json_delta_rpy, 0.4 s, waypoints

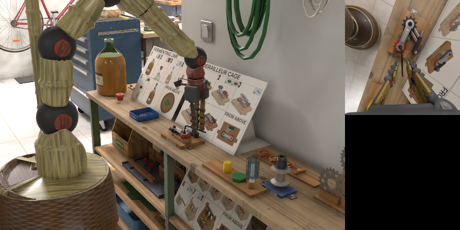R 533 201 89, 5 8 -100, 68 73 9, 24. Base. Camera 155 -1301 708, 17 92 -35, 98 -19 -1

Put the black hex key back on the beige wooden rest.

{"arm": {"position": {"x": 7.0, "y": -13.1, "z": -6.9}, "rotation": {"roll": 26.1, "pitch": -14.3, "yaw": -5.3}}}
